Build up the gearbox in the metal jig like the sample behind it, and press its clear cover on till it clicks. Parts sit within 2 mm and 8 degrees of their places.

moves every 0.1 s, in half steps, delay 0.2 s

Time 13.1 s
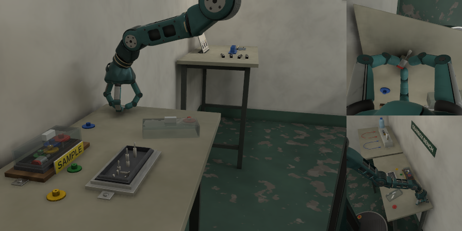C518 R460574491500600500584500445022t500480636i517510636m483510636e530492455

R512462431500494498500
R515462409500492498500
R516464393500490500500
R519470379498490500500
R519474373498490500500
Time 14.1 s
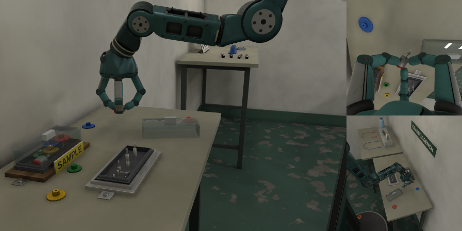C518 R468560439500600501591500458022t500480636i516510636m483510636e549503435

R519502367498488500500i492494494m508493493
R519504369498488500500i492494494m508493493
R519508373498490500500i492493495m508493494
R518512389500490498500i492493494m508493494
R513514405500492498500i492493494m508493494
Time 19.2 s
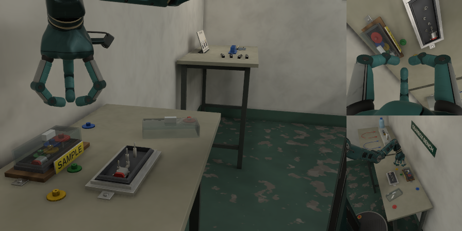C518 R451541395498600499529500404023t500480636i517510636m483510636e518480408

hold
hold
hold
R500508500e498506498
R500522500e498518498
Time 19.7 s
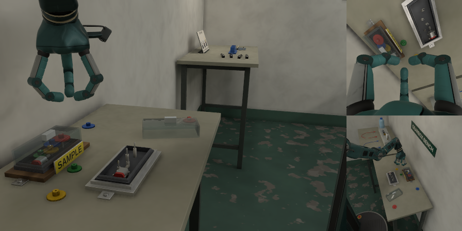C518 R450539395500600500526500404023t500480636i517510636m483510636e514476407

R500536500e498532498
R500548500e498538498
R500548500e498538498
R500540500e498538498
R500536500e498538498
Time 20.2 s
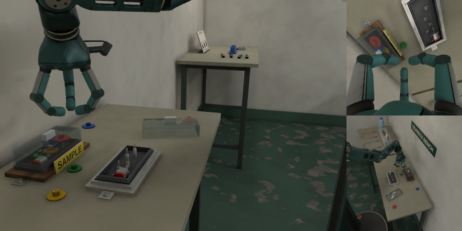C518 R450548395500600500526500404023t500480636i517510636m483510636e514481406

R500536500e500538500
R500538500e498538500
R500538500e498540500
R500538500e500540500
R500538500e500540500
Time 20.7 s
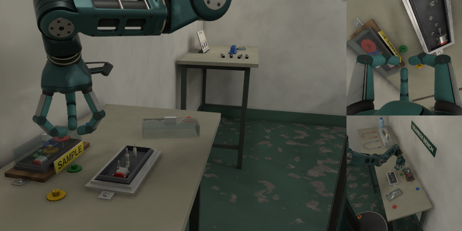C518 R450558395500600500527500404023t500480636i517510636m483510636e514491406

R500540500e500540500
R500540500e500540500
R500532500e500542500
R500518500e500534500
Re500518500
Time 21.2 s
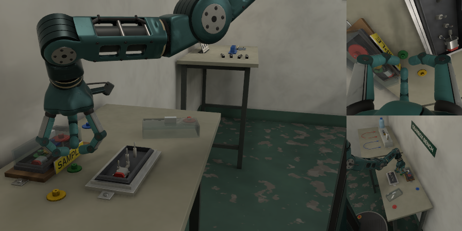C518 R450568395500600500527500404023t500480636i517510636m483510636e514501406

hold
hold
hold
hold
R504508500
R506516500500502500500
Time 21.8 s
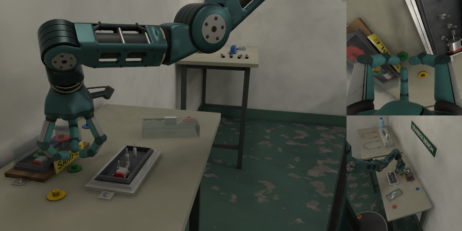C518 R450569395500600500527500404023t500480636i517510636m483510636e514506406

R508524498
R506526498
R504526498
R502520500
R500510500
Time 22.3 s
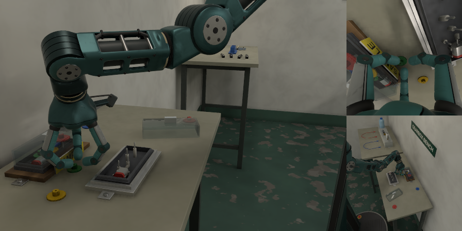C518 R452574395500600500526500403023t500480636i517510636m483510636e515506406

hold
hold
Rt500504500i498499500m502499500
R498500500t500506500i496497500m504498500
hold
Rt500500499i499499500m501500500
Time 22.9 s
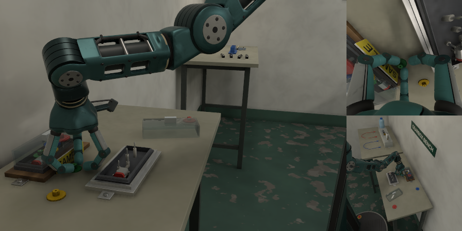C518 R452576395500600500526500403020t500482637i516509637m484509636e515506406

R500500500t500502499i497498498m503498498
Rt500501500i499499500m502499500
Rt500501500i498499499m502499499
Rt500502499i497498498m503498498
Rt500501499i498499499m502499499
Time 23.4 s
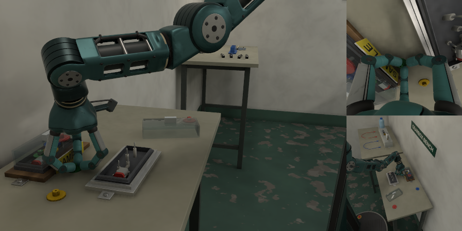C518 R451576395500600500526500403012t500486636i512507636m487507636e514506406

hold
hold
R506500498
R510500499t500502499i499500500m502499499
R512498497
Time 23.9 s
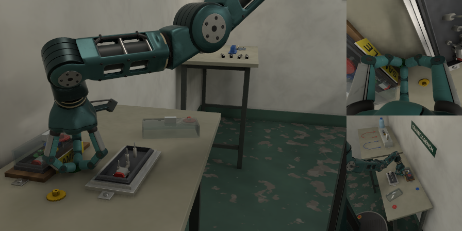C518 R451576395500600500526500403010t500486636i510506635m488507636e514506406

R512498497
Rm503498498
hold
Ri499499499
Rt500502499
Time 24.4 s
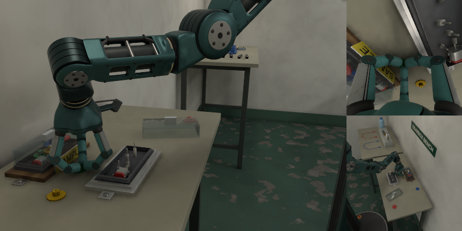C518 R454576394500600500526500403010t500486636i509505635m488507636e517509406

Ri499500500m502499499
Rt500501500m501499500
Rt500499500i501501501m499500500
Rt500498500i502501500m498501500
Rt500497500i503502500m497502500
Rt500496500i505503500m497502500
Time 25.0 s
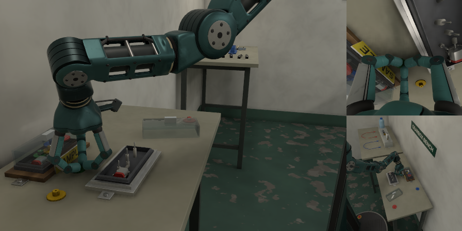C518 R454576394500600500526500403009t500486636i509505635m488507636e517509406

Ri505503501
hold
Ri502501501
R496498502i501501501
R492498502
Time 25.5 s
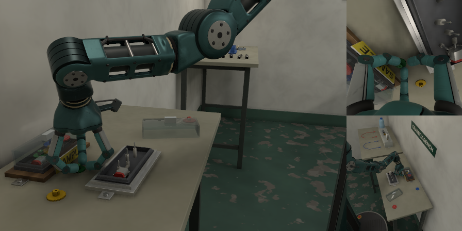C518 R454576394500600500526500403019t500482636i515508635m484509636e517509406

R488496503
R490496503
R492498502
hold
hold
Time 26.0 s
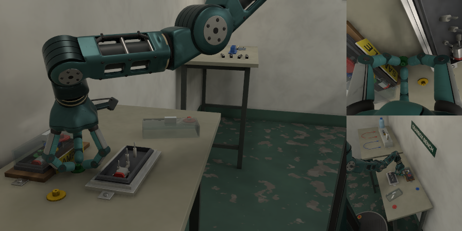C518 R452575394500600500526500403020t500481636i515509636m484509636e515506406

R502500502
hold
hold
Rt500503500i498499500m502499500
Rt500505500i496498500m504498500
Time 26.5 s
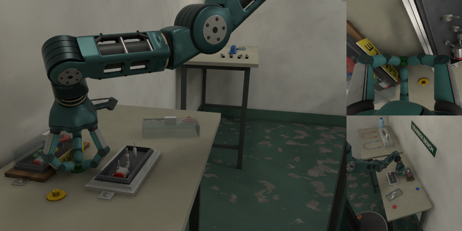C518 R452575395500600500526500403020t500481636i515509636m484509636e515506406

hold
Rt500504500i496498500m504498500
Rt500504500i496498500m504498500
Ri496498500m504498500
Rt500504500i496498500m504498500
Rt500499500i496498500m499500500
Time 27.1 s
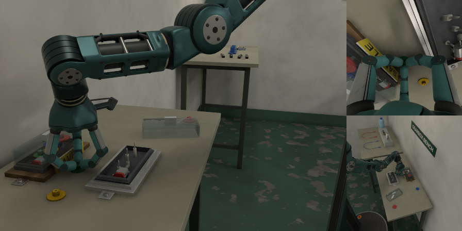C518 R452575395500600500526500403008t500488636i511506636m489506636e515506406

Rt500500499i499499499m502499499
Rt500502498i496498497m504497497
Rt500504498m505497497
Ri497498497
Rm505497496
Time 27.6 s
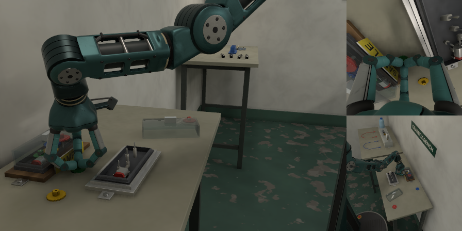C518 R452575395500600500526500403005t500488636i508505636m490506637e515506406

Ri496498497m506496496
Rt500504497i496498496
Rt500505497i495497496m507496495
R500496500
R500490500
R500482500
R502474500
R506470498500498500500
R518468495500494498500
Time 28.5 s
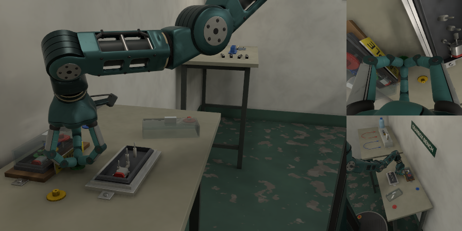C518 R452572395500600500526500403005t500488636i508505636m490506637e515507406

R545470490500484498500
R571472486500476500500
R587482485500472500500
R585490485500472500500
R561500489502480498500
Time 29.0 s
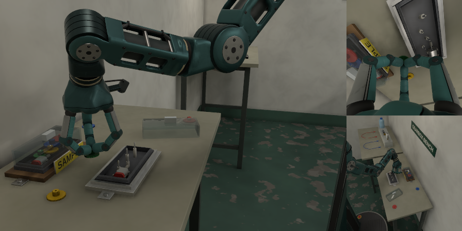C518 R462565392500600500538500407005t500488636i508505636m490506637e524515408

R532506494502488498500
R510508497
R502510498
Rm506495495
R502504500m506495495
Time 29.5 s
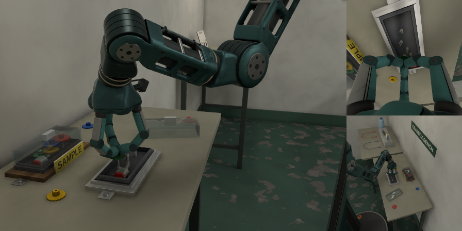C518 R473565390500600501549500413005t500488636i508505636m490506637e535524410

Rm506495495
Rm506495495
R498500500m506495495
Rm506495495
Rm506495495
R502502502m506494495
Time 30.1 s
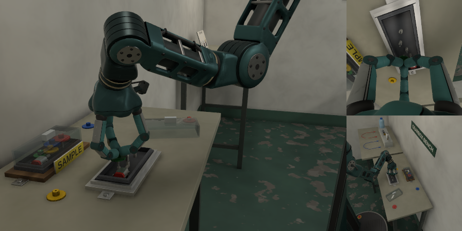C518 R473566390501600501549500413005t500488636i508505636m490506637e535524410

Rm506494495
R500506500i496497497m506494495
R500508500m506494495
R500510500m506494495
R500510500m506494495
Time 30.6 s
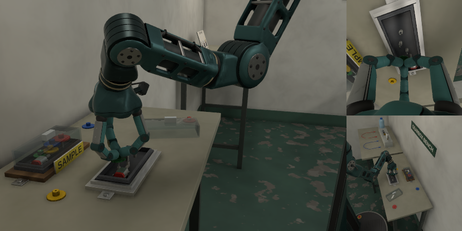C518 R473567390501600501549500413005t500488636i508505636m490506637e536524410

R500510500m506494495
R500510500m506494495
R500510500m506494495
R500510500m506494495
Rm506494495
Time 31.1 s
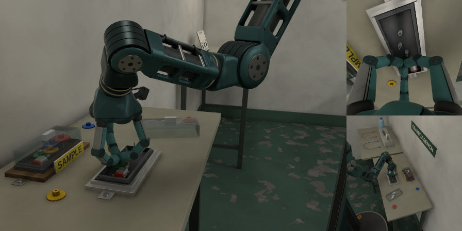C518 R474570390501600501549500413005t500489636i508505636m490506637e536524410

Rm506494495
Rm506494495
Rt500505496m506494495
Rt500504497i497498498m505495496
R500502500t500501499i499499499m502498499
Rt500499500i501500500m499500500
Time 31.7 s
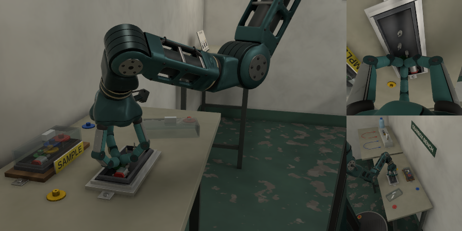C518 R474571390501600501549500413005t500489636i508505636m490506637e536524410

Rt500498500i501501500m499501500
R500500500t500497500i502501500m498501500
R500496500t500497500i503502500m497502500
R500492500t500496500i506503500m496502500
R500490500
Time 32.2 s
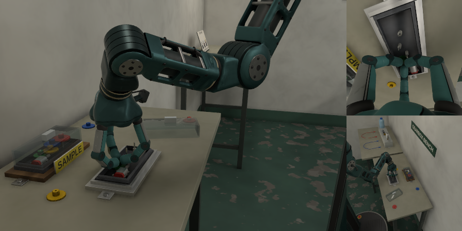C518 R474571390501600501549500413008t500487636i509505636m489506637e536524410

R498490500498500502500
R492490496496494508500
R483490487493486516500
R458490466491468526500
R433494446490450532500
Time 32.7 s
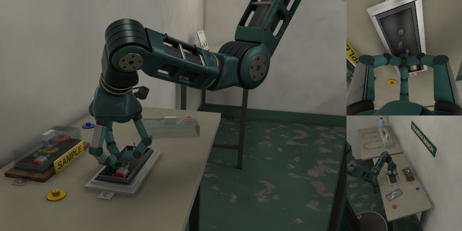C518 R473569390498600499551500414017t500483636i515508636m485509637e537525411

R416500431499438516500
R410506429510438495500
R421506442515450481500
R444508459515464477500
R473506481511480483500
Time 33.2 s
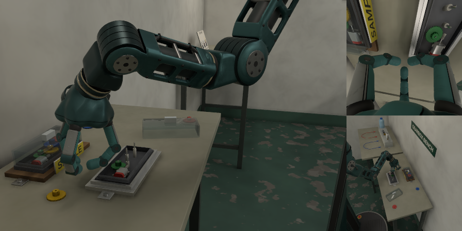C518 R453568375490599494584505446018t500483636i515508636m485509637e526515404

R492502494
hold
hold
hold
R498508500
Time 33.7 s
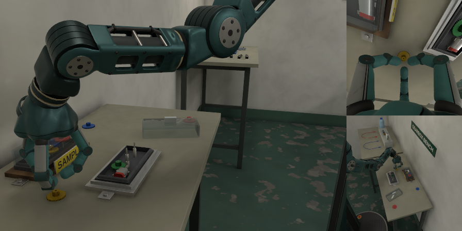C518 R449569371501600500590499457018t500483636i515508636m485509637e519507399

R498514500
R498520500
R498522498
R500522498
R500516498
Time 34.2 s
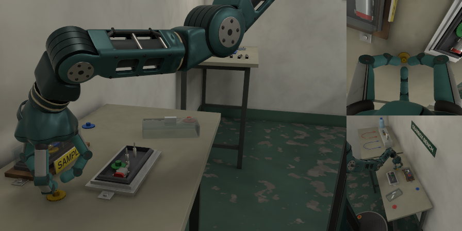C518 R448572371500600500590500457018t500483636i515508636m485509637e519507399

R500510500
hold
hold
hold
Rt500505500i496498500m505497500
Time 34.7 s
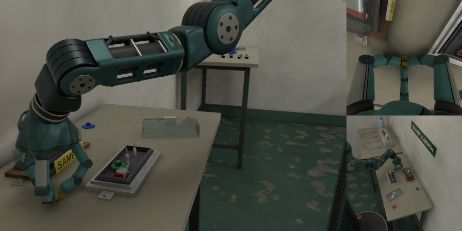C518 R448576370500600500590500457018t500483636i515508636m485509637e518505399

hold
Rt500505500i496498500
Rt500504500i496497500m505497499
Rt500504500i496497500m505497500
Rt500500499i499499499m501499499
Rt500501498i497498497m503498497
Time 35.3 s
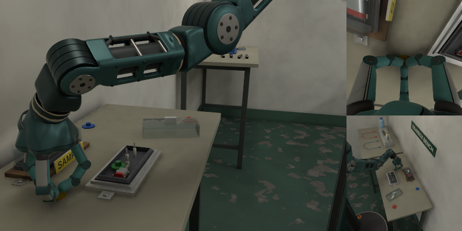C518 R448576370500600500590500457007t500488636i511506637m490506637e518505399

Rt500502497i495497495m504498495
Ri496498497m504498497
hold
Ri495497497m505497497
Rt500503498i495497496m505497496
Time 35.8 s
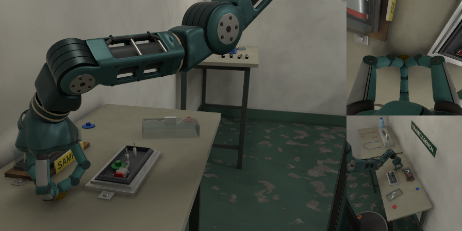C518 R448575370500600500590500457005t500489635i510506636m491505636e518505399

hold
R500498500
R502492500
R506484504
R513476511
R525468521
R538464532
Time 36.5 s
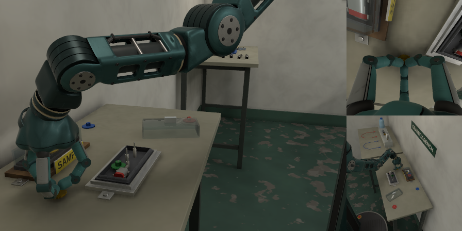C518 R449574371500600500590500457005t500489635i510506636m491505636e519507399

R550464541500506500500
R556464545500512500500
R558470547500516500500
R560480547502518500500
R558492547502516498500
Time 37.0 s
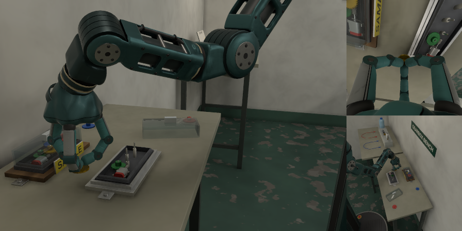C518 R459565379499600499589500453005t500489635i510506636m491505636e530519407

R556502545500512498500
R548510539
R540514530
R527512521i495496495
R513508511
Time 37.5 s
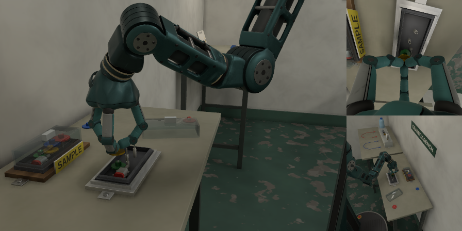C518 R474563391499600499583500444005t500489635i510506636m491505636e541528415

R504506502
R500504500
hold
hold
Ri495496496
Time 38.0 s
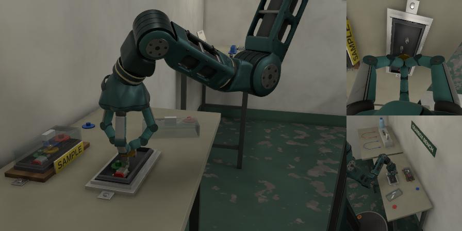C518 R477566394500600500583500444005t500489636i510506636m491505636e545530417

R500500500500502500500
R500502498500506500500
R498504498
R498506498
R500508500i495496496
R502508500i495496496
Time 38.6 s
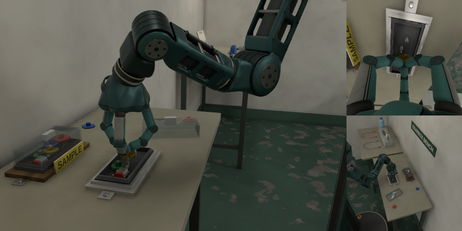C518 R477566393500600500581500441005t500489636i510506636m491505636e544530417

R500510500i495496496
R500510500i495496496m504496496
R500510500i495496496m504496496
R500510500i495496496m504496496
Ri495496496m504496496
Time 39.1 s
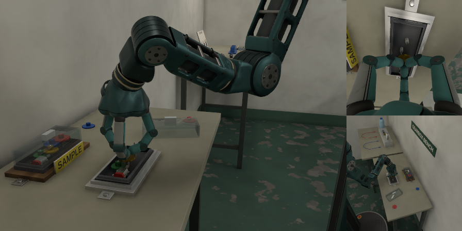C518 R477568393500600500581500441005t500489636i510506636m491505636e545530417

R500502500i495495496m504496496
R500500500500502500500i495495496m504496496
Ri495495496m504496497
Ri495495496m504496497
R500500500t500502499i498498498m502498498
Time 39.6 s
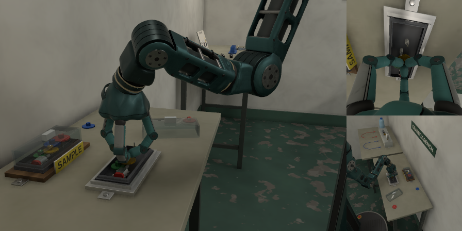C518 R477570393500600500581500441005t500489636i510506636m491505636e545530417

R500502500t500500499i499500500m500500499
Rt500499500i501501500m499501500
R500500500t500498500i502501500m498501500
R500496500t500497500i503502500m497501500
R500492500t500495500i504502500m495503500
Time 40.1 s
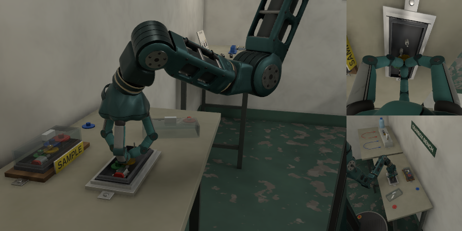C518 R477570393500600500581500441006t500488635i510506636m491505636e545530417

R500490502t500496501
R500488502m497502501
R495486510498500508500i501501501
R489478521495500518500
R480474545490500530500
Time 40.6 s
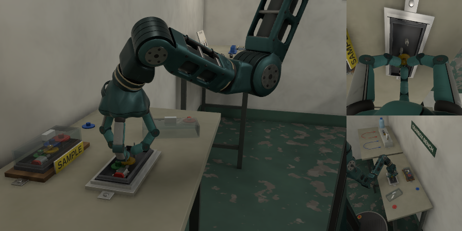C518 R477568393500600500581500441016t500483636i514508636m486508636e545530417

R468470568490502540500
R457472592490512545500
R446478605490526546500
R440490613490540538500
R438502615489552521500
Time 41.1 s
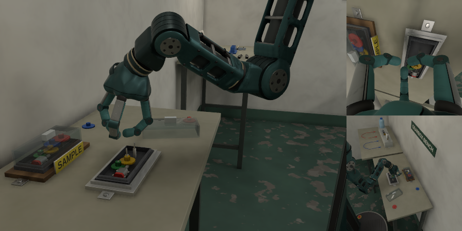C518 R470561407472596493576517438017t500483637i514508637m486508636e554534426

R434514615490556503500
R432522614491554483500
R432526610494542466500
R434526605497526454500
R445524589499512452500
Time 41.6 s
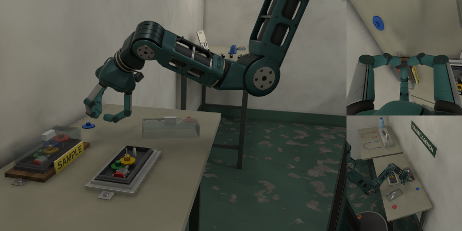C518 R453562437459591501541519411017t500483637i514508637m486508636e546532431

R458520570498504454500
R476516545498500466500
R489510521497500482500
R498508506498500492500
hold
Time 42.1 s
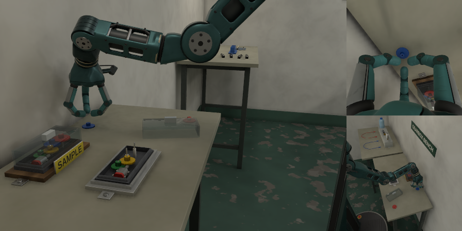C518 R441568458497600501534502406017t500483637i514508637m486508636e515514438

hold
hold
R500508500
R500514500
R500520500
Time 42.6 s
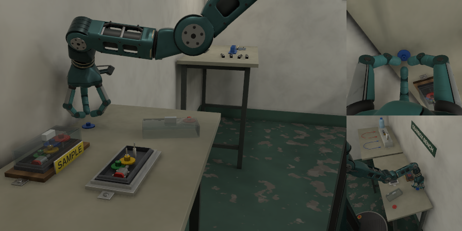C518 R441569459500600500534500406017t500483637i514508637m486508636e513511438

R500524500
R500522500
R500518500
R500510500500500502500
hold
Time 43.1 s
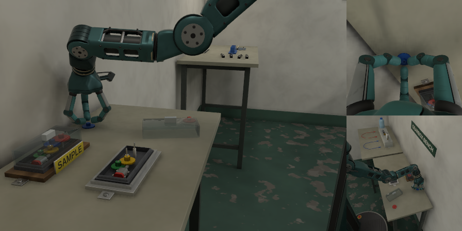C518 R441574459500600500534500406017t500483637i514508637m486508636e512511438

hold
hold
Rt500505500i495497500m504497500
hold
Rt500505500m504497500
Rt500505500i495497500m505497500
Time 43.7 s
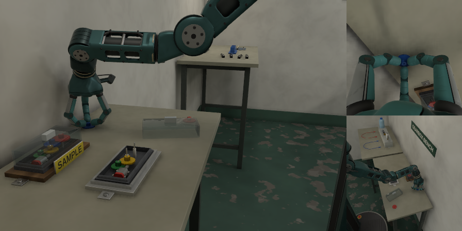C518 R441576459499600500534500406016t500484637i514508637m486508637e513511438

Ri495497500
Rt500500499i498499498m502499498
Rt500502497i496497495m504498495
hold
Rm504498497
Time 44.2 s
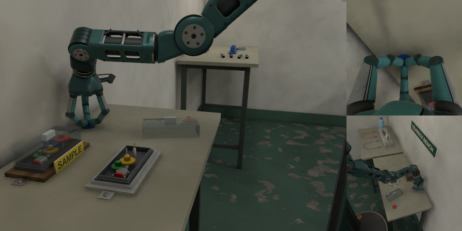C518 R441575459499600500534501406005t500489637i509505638m490506638e513511438

Rt500503498
Ri495497497m505497497
Ri495497496
hold
R500496500
R500484500e498484500
R500468500e498464500
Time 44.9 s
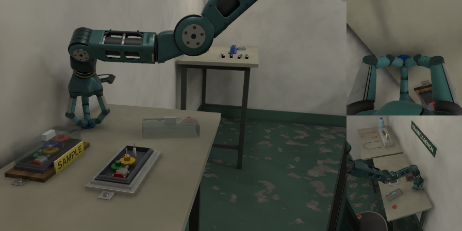C518 R441576459499600500534500406005t500489636i509505636m490506636e513511438

R498452500e498452500
R500444500e500454500
R500444500e500456500
R500452500e500456500
R500458500e500456500
